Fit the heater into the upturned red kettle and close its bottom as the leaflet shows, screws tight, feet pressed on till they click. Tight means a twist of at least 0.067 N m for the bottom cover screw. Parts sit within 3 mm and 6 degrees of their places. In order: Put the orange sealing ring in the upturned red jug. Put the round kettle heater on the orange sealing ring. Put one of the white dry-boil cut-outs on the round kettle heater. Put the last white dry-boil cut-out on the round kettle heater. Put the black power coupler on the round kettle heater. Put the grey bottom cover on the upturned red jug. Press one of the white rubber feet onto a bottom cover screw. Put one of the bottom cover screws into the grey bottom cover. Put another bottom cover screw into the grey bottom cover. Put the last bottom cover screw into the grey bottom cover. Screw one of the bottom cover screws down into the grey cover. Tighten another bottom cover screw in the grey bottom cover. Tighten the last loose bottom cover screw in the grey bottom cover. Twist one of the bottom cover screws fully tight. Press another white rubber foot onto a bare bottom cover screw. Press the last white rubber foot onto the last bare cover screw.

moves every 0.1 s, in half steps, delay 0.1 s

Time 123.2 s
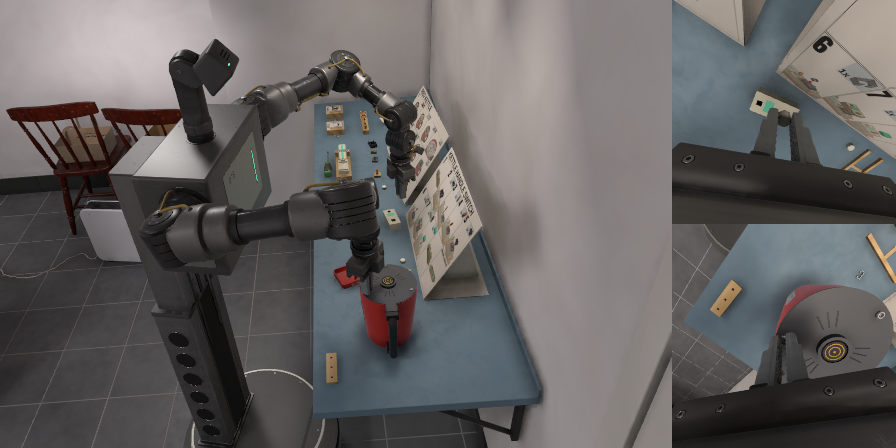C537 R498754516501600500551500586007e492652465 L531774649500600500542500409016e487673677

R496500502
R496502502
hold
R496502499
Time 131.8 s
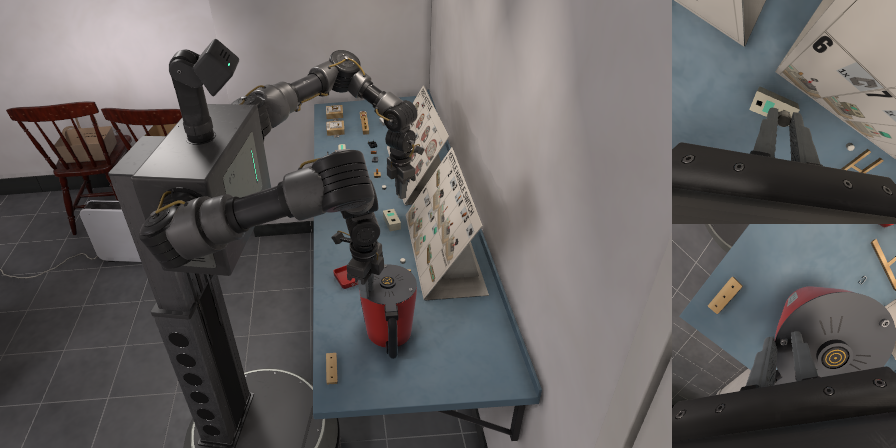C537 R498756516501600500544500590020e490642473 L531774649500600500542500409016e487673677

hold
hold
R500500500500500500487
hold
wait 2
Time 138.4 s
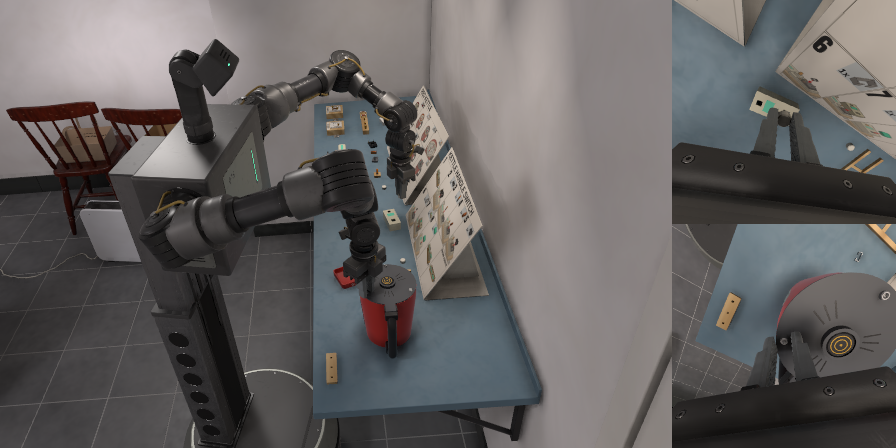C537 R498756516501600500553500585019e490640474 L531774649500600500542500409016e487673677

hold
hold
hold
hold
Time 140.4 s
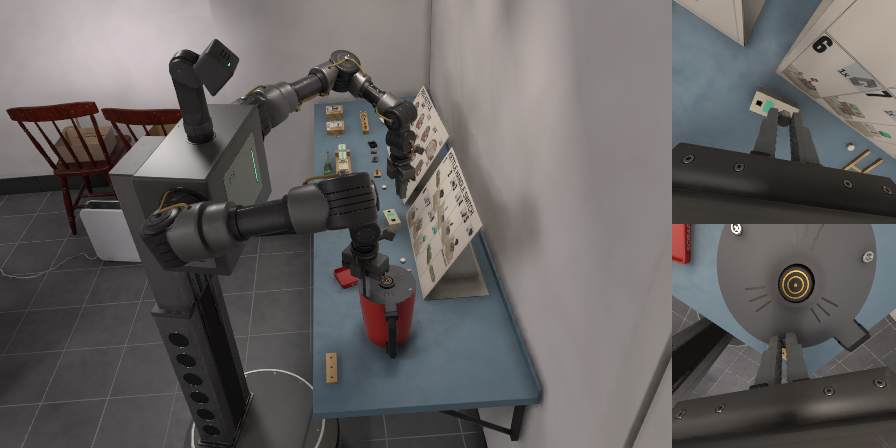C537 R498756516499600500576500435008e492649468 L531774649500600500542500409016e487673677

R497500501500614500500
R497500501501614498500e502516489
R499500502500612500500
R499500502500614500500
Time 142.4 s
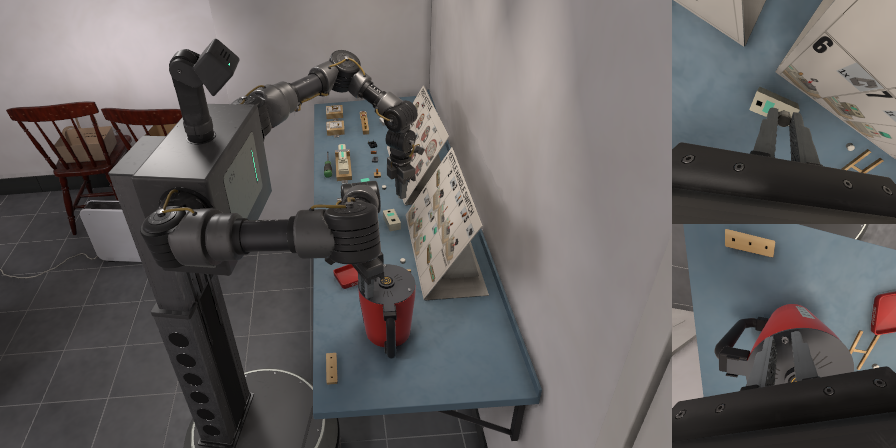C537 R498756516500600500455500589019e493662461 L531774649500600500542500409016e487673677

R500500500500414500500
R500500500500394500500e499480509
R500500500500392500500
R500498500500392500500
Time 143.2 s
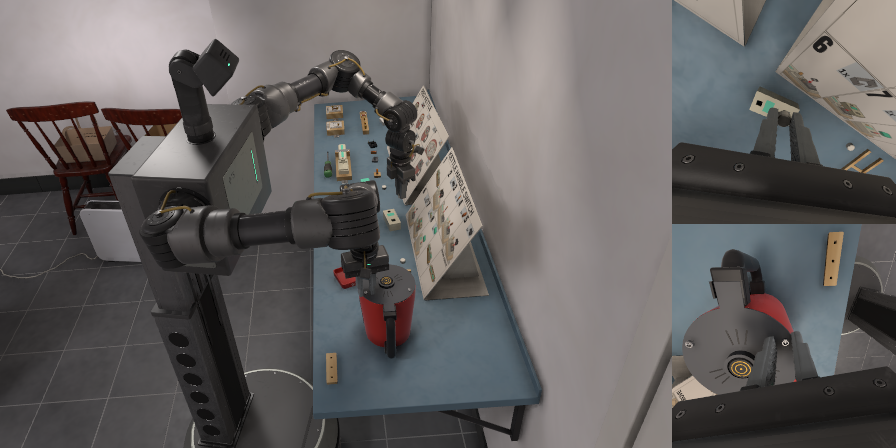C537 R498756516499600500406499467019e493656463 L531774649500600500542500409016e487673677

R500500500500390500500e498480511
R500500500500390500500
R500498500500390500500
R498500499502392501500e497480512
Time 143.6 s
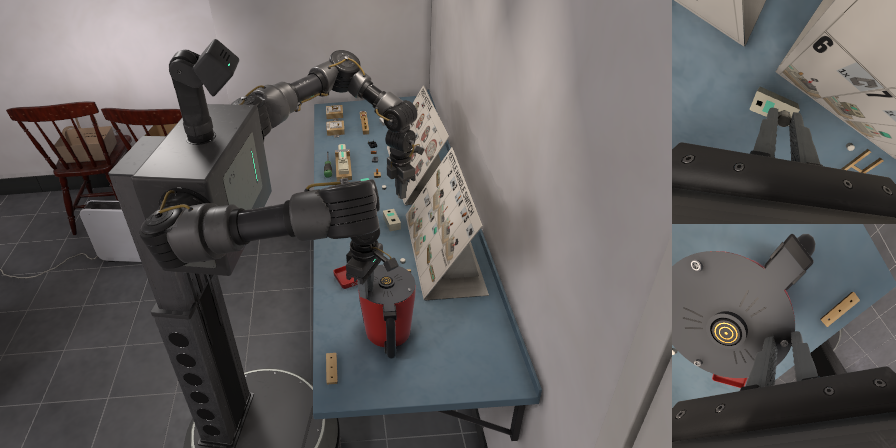C537 R498756516499600499468499405019e492652466 L531774649500600500542500409016e487673677

R499500497500390500500
R500498500501390498500
R500498500500390500500
R500500500500392500500
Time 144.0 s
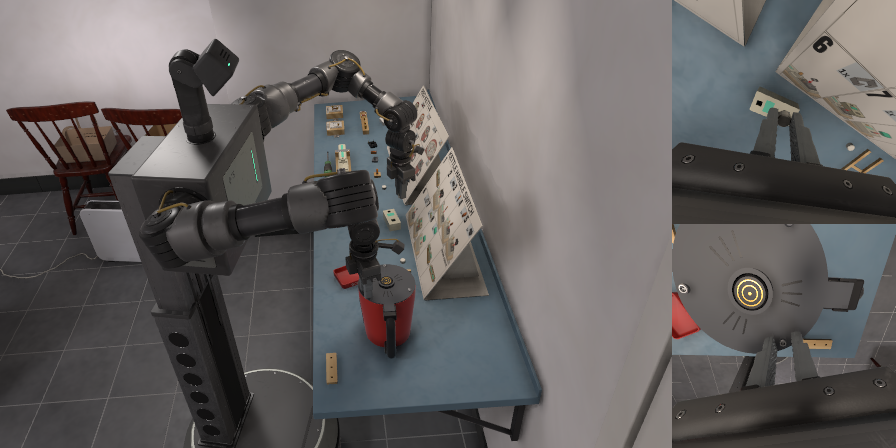C537 R498756516500600499547499412019e491647469 L531774649500600500542500409016e487673677

R500500500500392500500e496480514
R500500500502390501500
R499500497500388500500
R498500499500392500500e495480516
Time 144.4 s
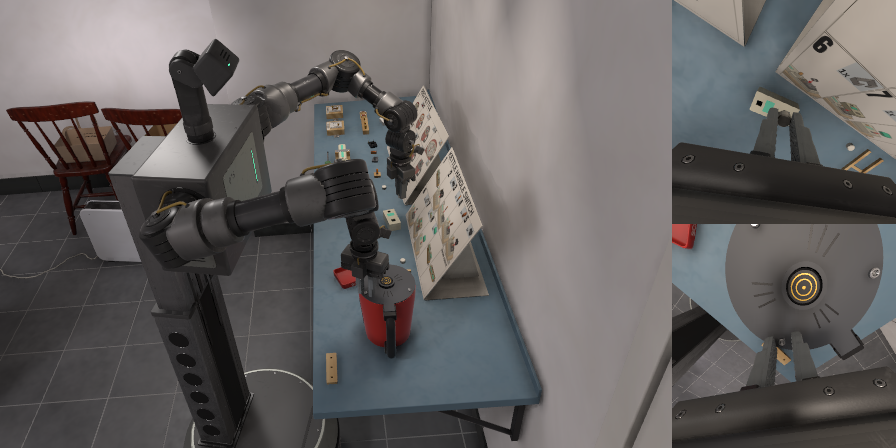C537 R498756516500600500593500464019e491645471 L531774649500600500542500409016e487673677

R500498500500398500500
R500498500500436500500
R500500500500476500500
hold
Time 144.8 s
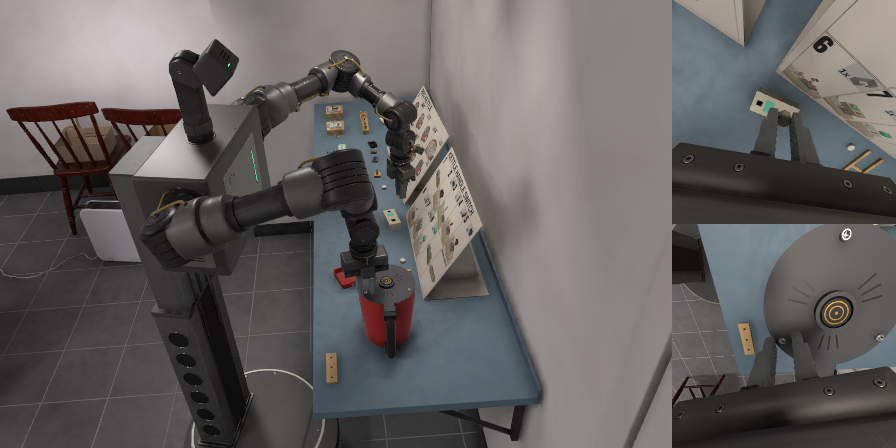C537 R498756516500600499598500522019e490641474 L531774649500600500542500409016e487673677

hold
R497500501
R496500502500502500487
hold
hold
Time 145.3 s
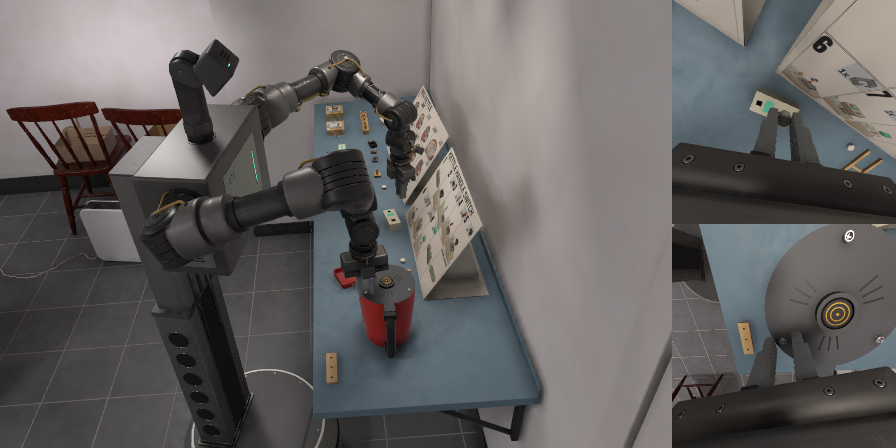C537 R497756516500600499598500522018e490641474 L531774649500600500542500409016e487673677

hold
R500500500500506500500
R500500500500544500500
R500500500500586500500
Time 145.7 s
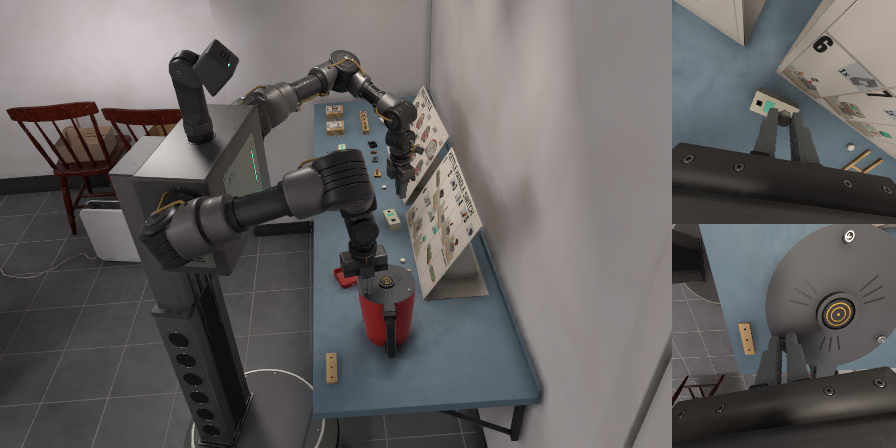C537 R497756516500600499599500517008e490642474 L531774649500600500542500409016e487673677

R500500500500606500500e504516486
R500502500501610498500
R500500500501610498500
R500500500500610500500e504516486
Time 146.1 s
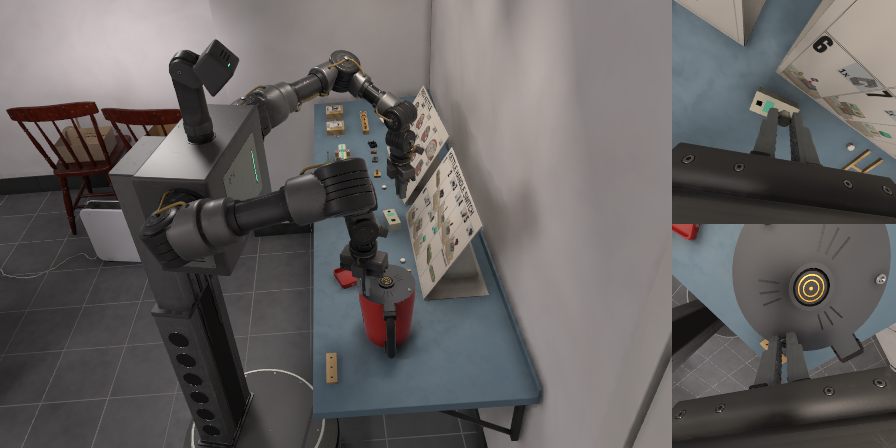C537 R497756516500600499588500452008e491645471 L531774649500600500542500409016e487673677

R500500500500608500500
R500500500500610500500
R500502500500610500500e503516488
R500502500500610500500
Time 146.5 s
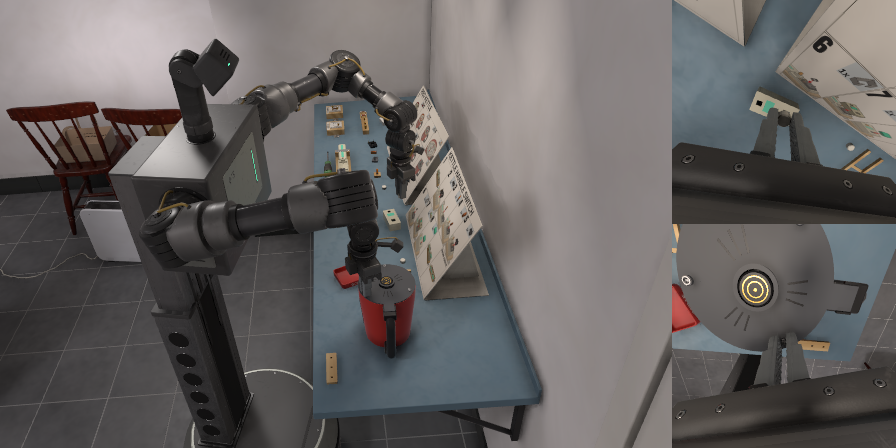C537 R497756516500600500525500403008e492649468 L531774649500600500542500409016e487673677

R500500500500610500500
R500500500500608500500e502518489
R500500500500608500500
R499500502500610500500
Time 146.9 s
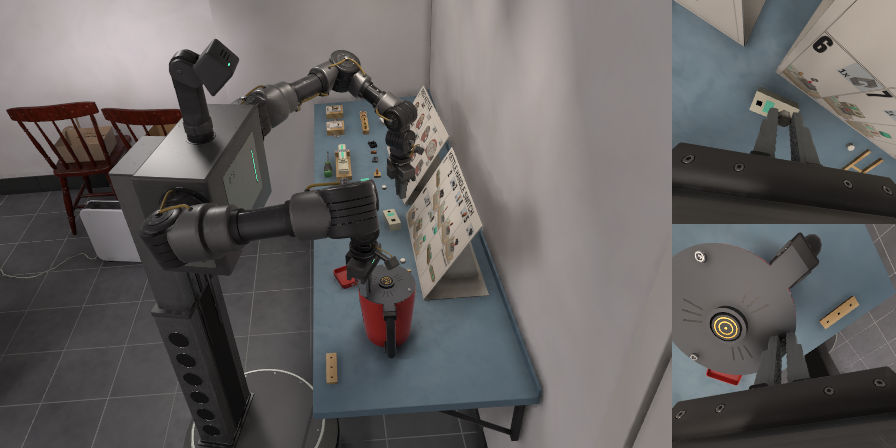C537 R497756516500600500439499421008e492654465 L531774649500600500542500409016e487673677

R499500502500608500500e502516489
R500500500500608500500
R500500500500608500500
R502500501500610500500e502518494
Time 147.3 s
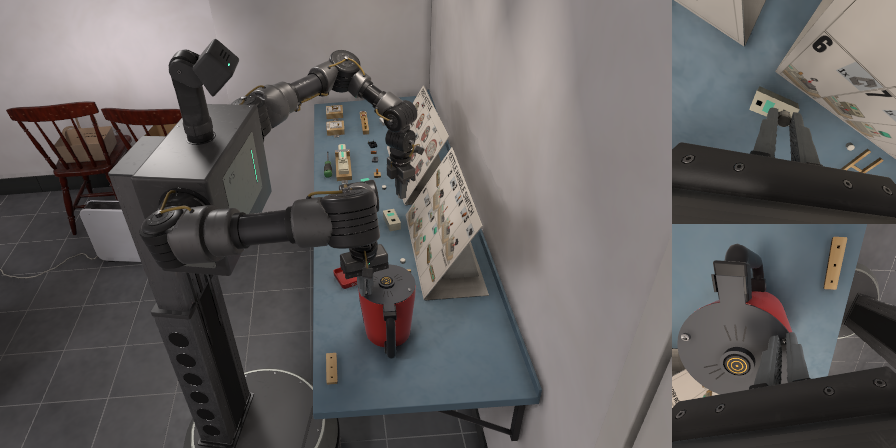C537 R497756516499600500401499489008e493658463 L531774649500600500542500409016e487673677

R500502500500610500500
R500500500500610500500e501510496
R500500500500608500500
R500500500500602500511
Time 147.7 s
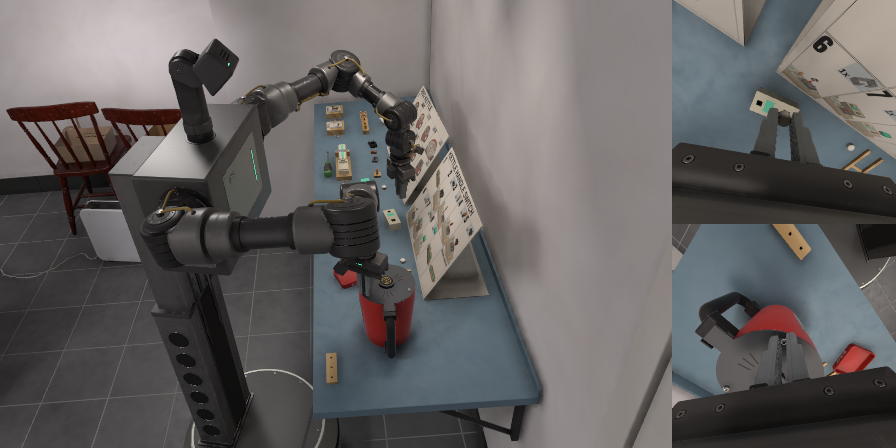C537 R497756517500600500424500565008e493661462 L531774649500600500542500409016e487673677

R500500500500564500500
R501500498500524500500
hold
R498500499500492500500
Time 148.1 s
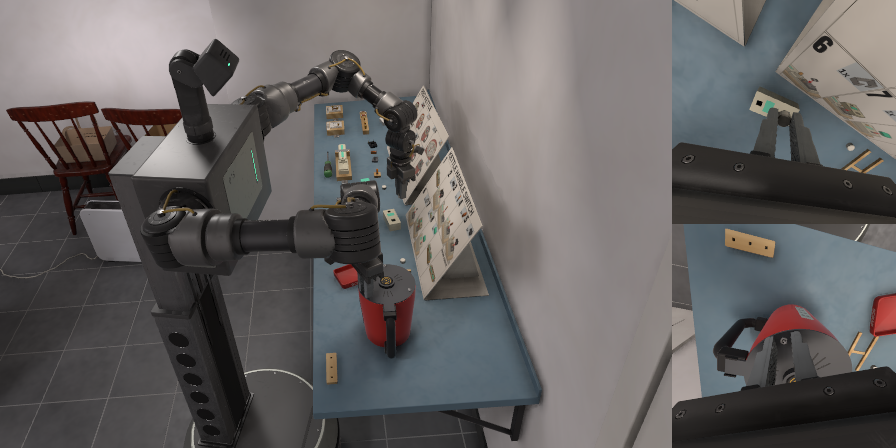C537 R498756517500600500454500589019e493662461 L531774649500600500542500409016e487673677

R497500501500456500500
R500500500500416500500
R500500500500396500500e499480509
R500500500500390500500
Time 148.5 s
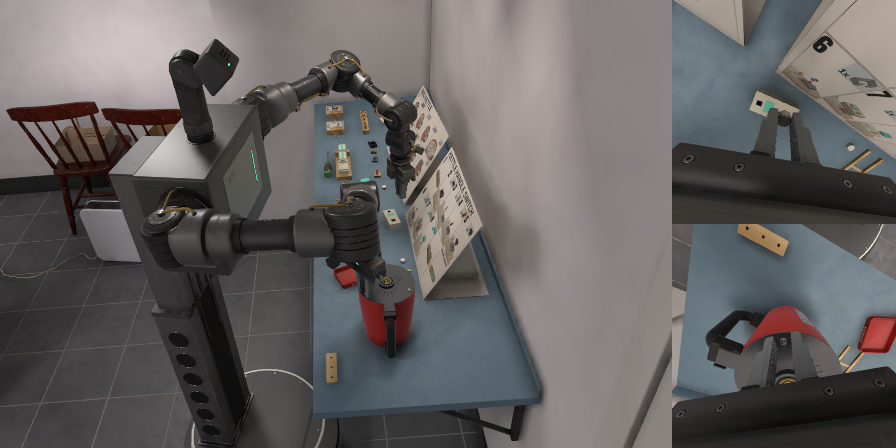C537 R497756517500600500429500571019e493661461 L531774649500600500542500409016e487673677

R498498499500392500500
R500498500500392500500e498480506
R500500500500392500500
R500500500500390500500
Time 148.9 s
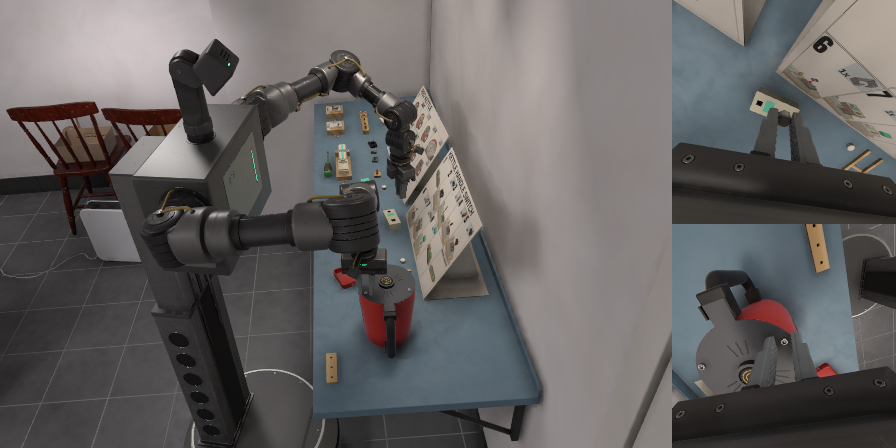C537 R497756517500600500401500488019e493656464 L531774649500600500542500409016e487673677

R498500499500392500500e498482506
R498500499500394500500
R498500499500392500500e498480511
R500498500500392500500
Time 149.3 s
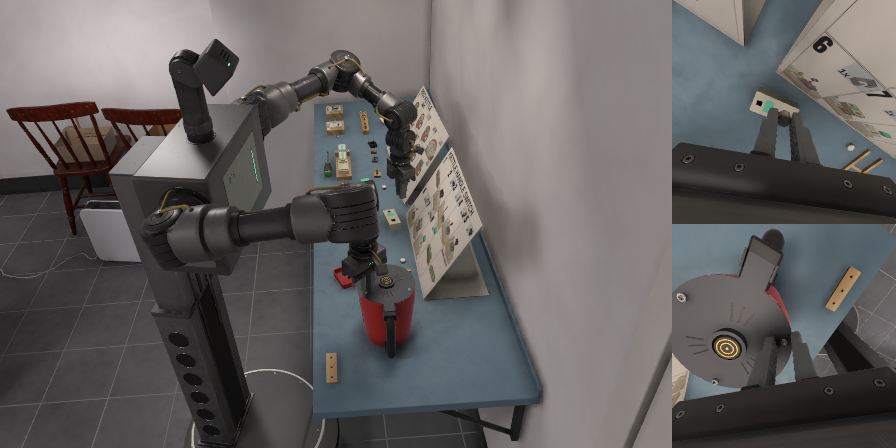C537 R497756516500600500432499427019e492654465 L531774649500600500542500409016e487673677

R500498500500392500500
R500500500500390500500e497480512
R500500500502392501500
R500500500500392500500
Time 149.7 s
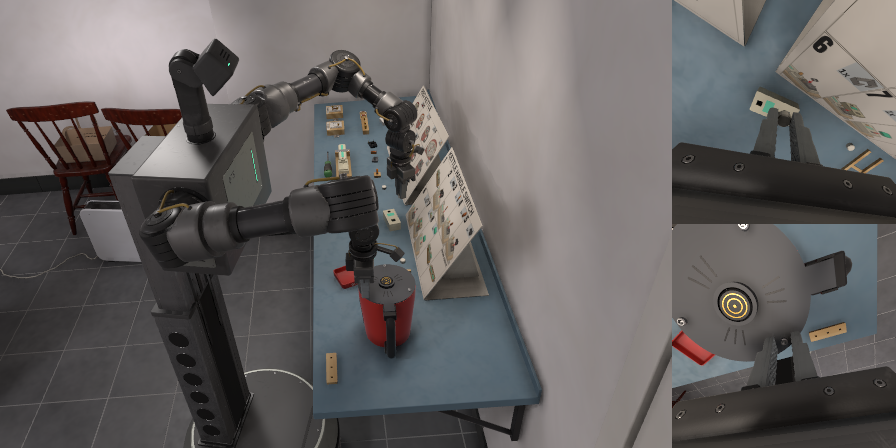C537 R497756517500600499516499401019e492649468 L531774649500600500542500409016e487673677

R500500500500392500500e497482512
R498500499500392500500
R498500499500394500500
R501500498500394500500e496480514
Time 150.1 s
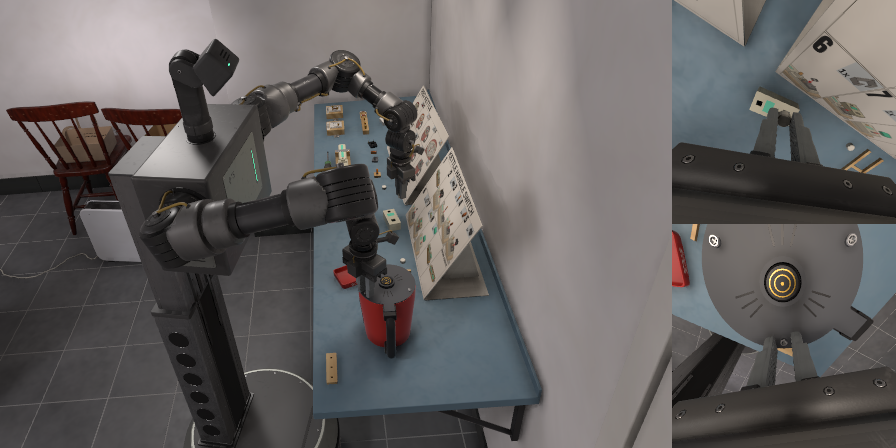C537 R497756516500600499582500443019e491645471 L531774649500600500542500409016e487673677

R500498500502392501500
R500498500500398500500
R500500500500436500500
R500500500500476500500
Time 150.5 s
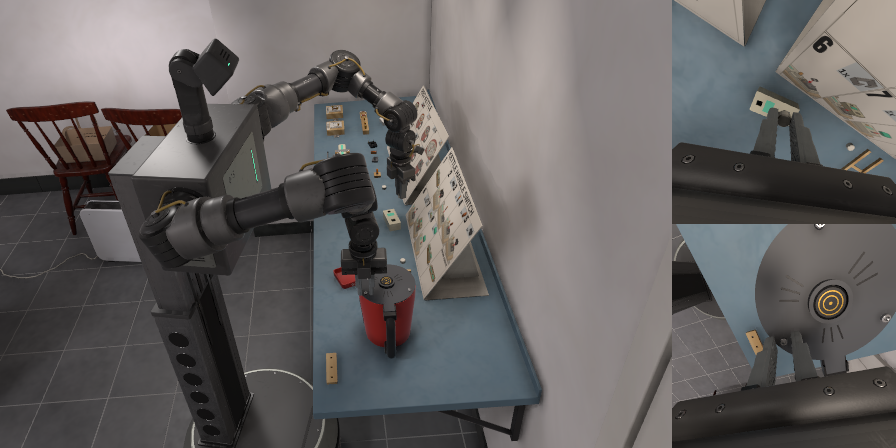C537 R497756517500600499599500513019e490642474 L531774649500600500542500409016e487673677

hold
hold
hold
R498502499
R498504499
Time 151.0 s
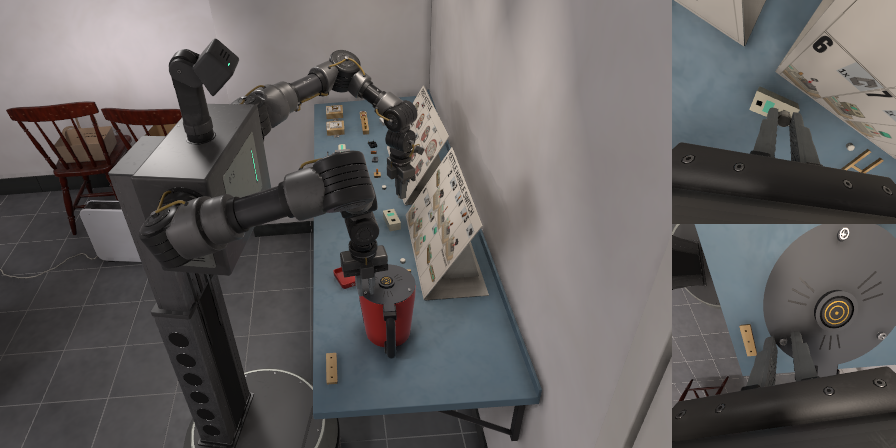C537 R497756516500600499599500517019e490642474 L531774649500600500542500409016e487673677

R500504500
R500504500
hold
R500504500500500500481
R500502500
hold
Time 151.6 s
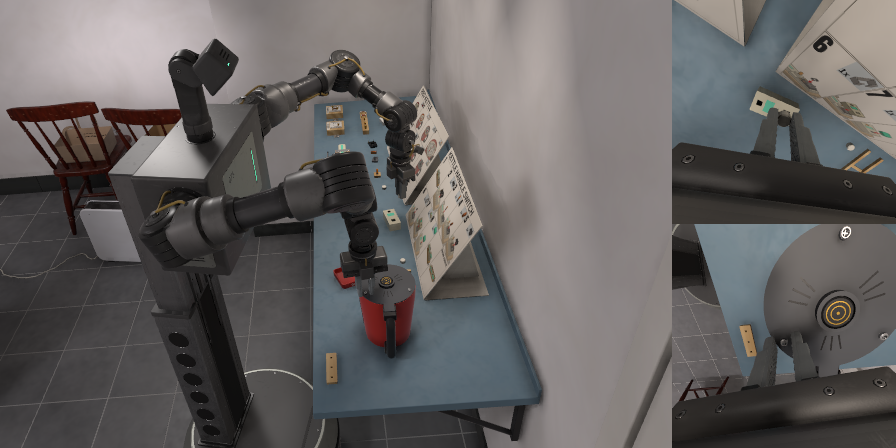C537 R497757516500600500599500517011e490643474 L531774649500600500542500409016e487673677

hold
R501502498500506500500
R501502498500542500500
R501502498500580500500
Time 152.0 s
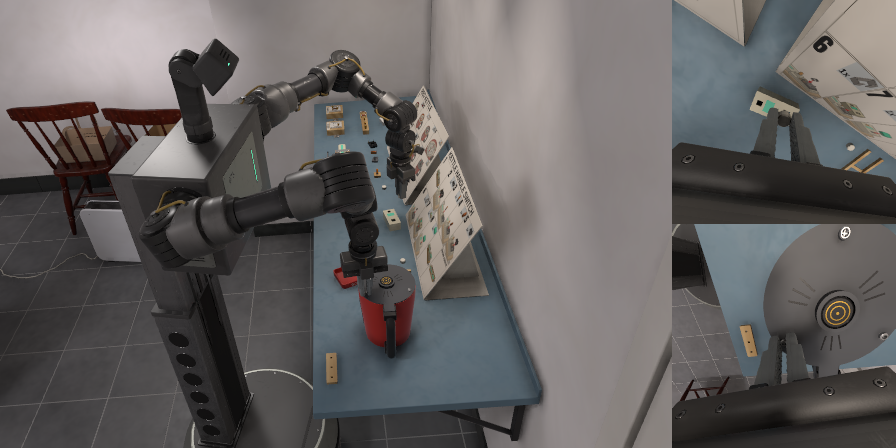C537 R497757517500600500599500512008e491643473 L531774649500600500542500409016e487673677

R501502498500598500500
R500502500500602500500
R501502498500606500500
R498504499500606500500
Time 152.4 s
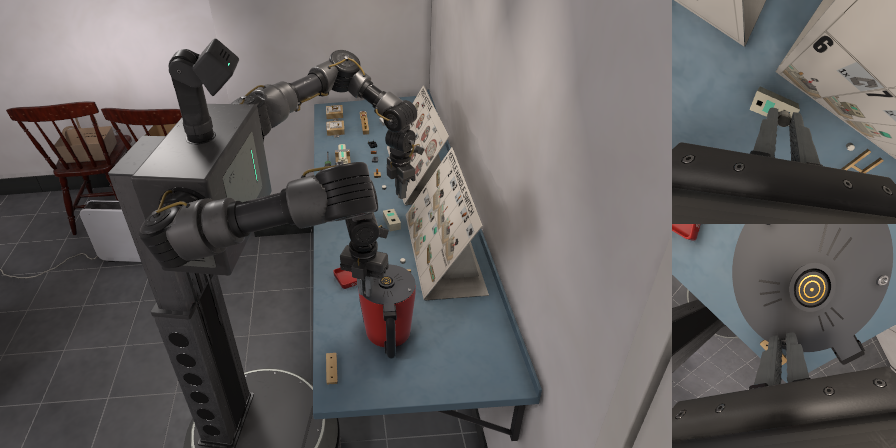C537 R497757517500600500583500445008e492648469 L531774649500600500542500409016e487673677

R498502499498604499500
R499502497498602499500
R499502497500604500500
R498504496500604500500
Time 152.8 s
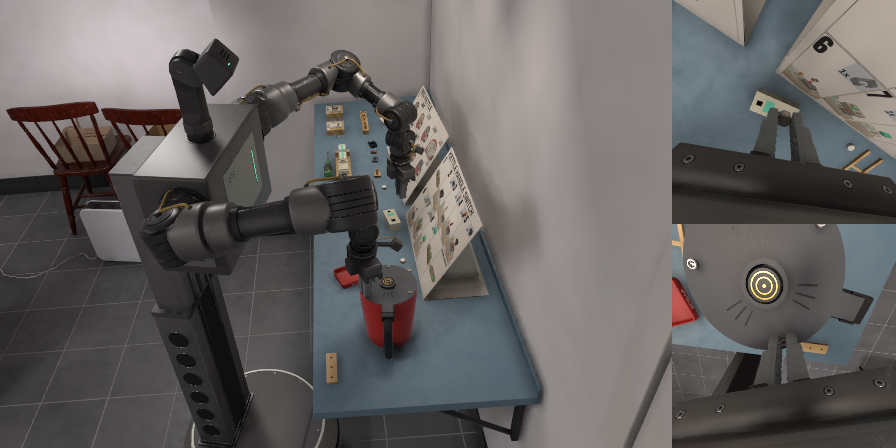C537 R497756517500600500532500405008e492651467 L531774649500600500542500409016e487672677

R498502496499604502500
R498502496499602502500
R498504496499602502500
R497504498499602502500
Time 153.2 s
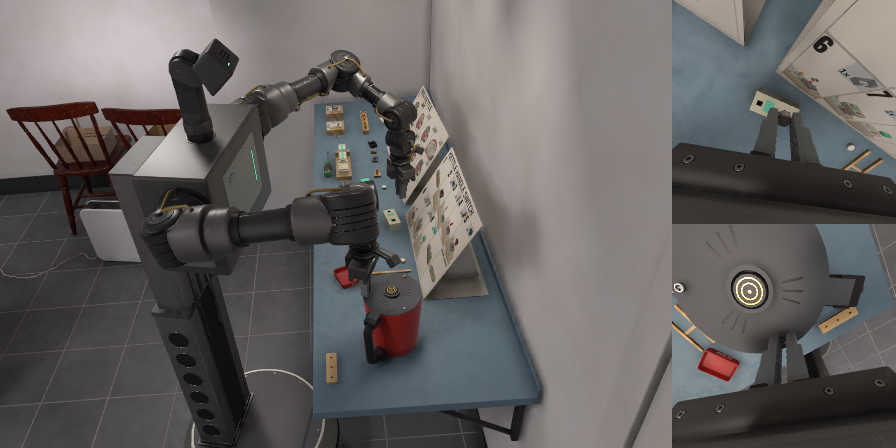C537 R498756517501600500449501414008e493657464 L531774649500600500542500409016e487673677

R497504498501602503500
R497504498501602503500
R497504498499602502500
R497504498499586502500
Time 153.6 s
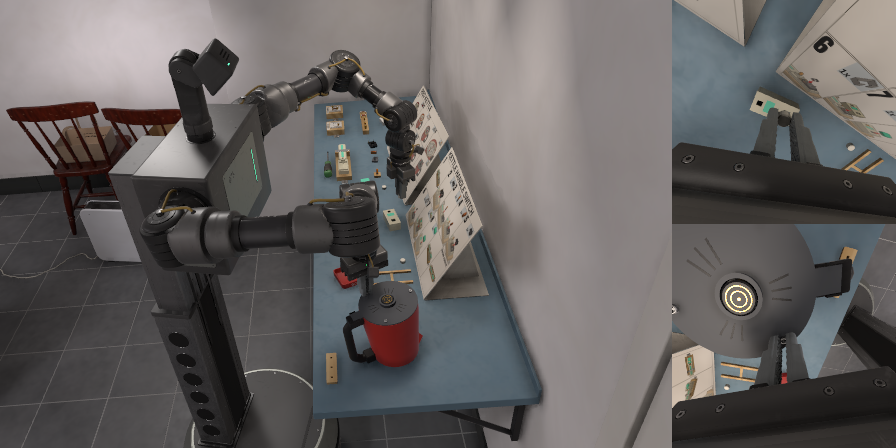C537 R497756517501600501407501463007e493660462 L531774649500600500542500409016e487673677

R497502498501550503500
R498504496501524503500
R499504497499514502500
R501504498500514500500
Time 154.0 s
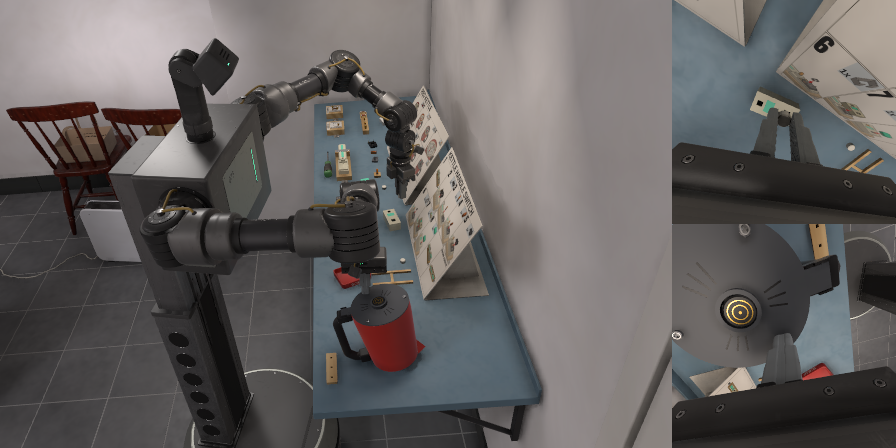C537 R497756516500600500400500506000e493663461 L530774649500600500542500409016e487673677

R500498500500514500500
R497500501500494500500
hold
R500500500
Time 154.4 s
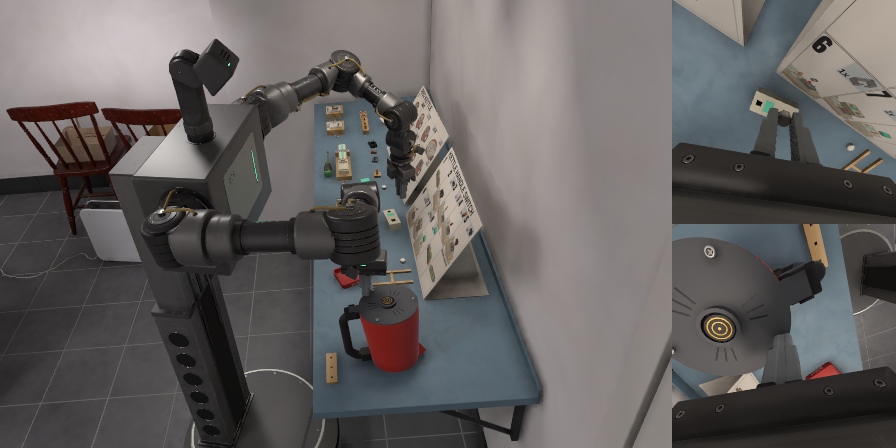C537 R497756516500600500400500508000e493663461 L531774649500600500542500409016e487672677

hold
hold
R500500500500500500519
hold
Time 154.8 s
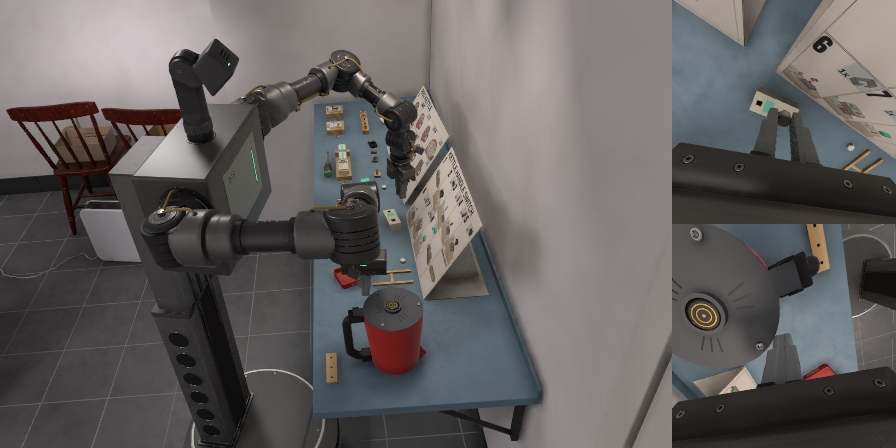C537 R497756516500600500400500507000e493663461 L531774649500600500542500409016e487672677

hold
hold
hold
hold
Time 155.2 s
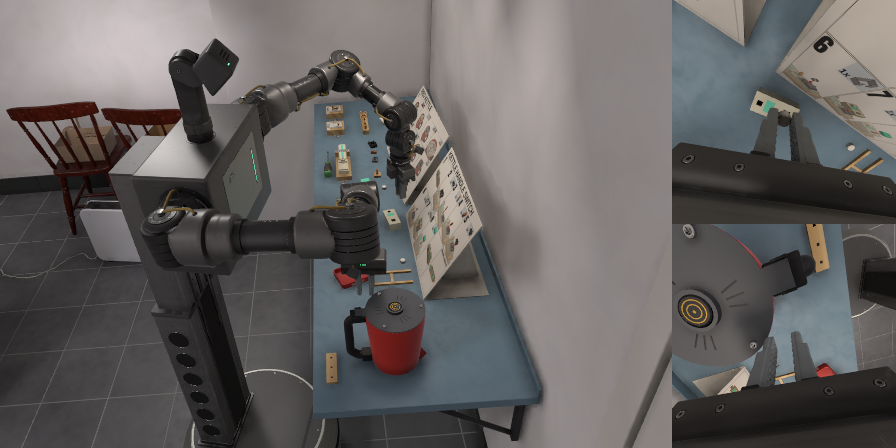C537 R497756517500600500400500507019e493663461 L531774649500600500542500409016e487673677

R500482493500498500537e496474502
R499468490500492500500e492448497
R496472488500468500500e492456497
R492490483500442500500e493474488
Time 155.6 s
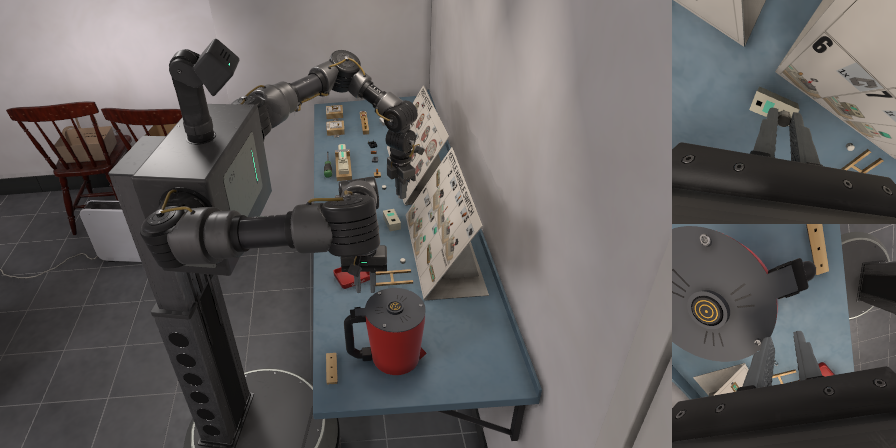C537 R497752515500600500400500502032e492658461 L531774649500600500542500409016e487673677

R491498477500428500500
R492502473500422500500
R491504470500420500500
R490504472500420500500
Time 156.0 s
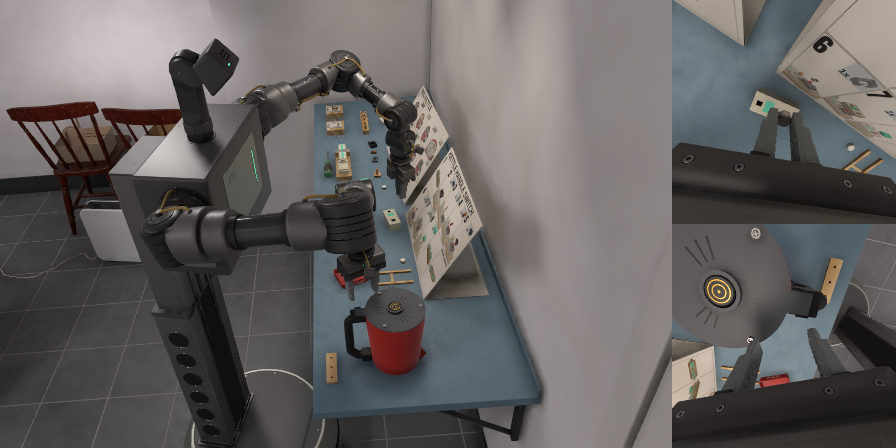C537 R495752510500600500413500450056e491654458 L531774649500600500542500409016e487673677

R490502475500420500500
R492502473501420498500
R492502473501418498500
R490504472500420500500
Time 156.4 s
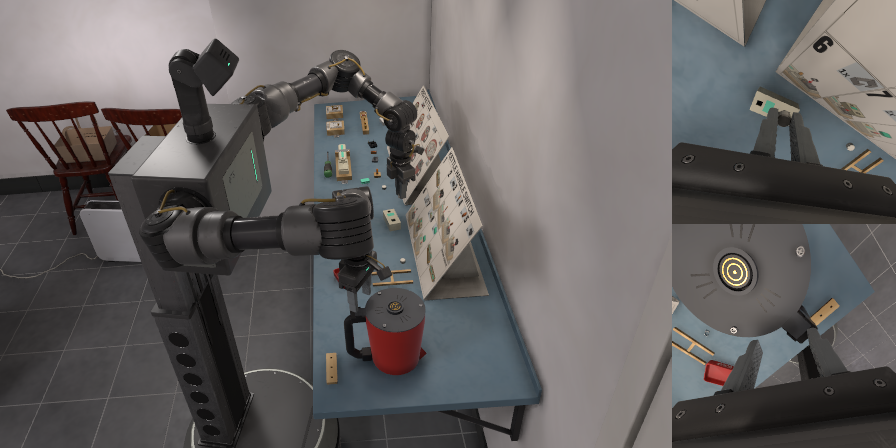C537 R493753505500600500456500410056e490653453 L531774649500600500542500409016e487673677

R490504475500428500500
R493502481500442500500
R495500489500466500500
R498500496500488500500
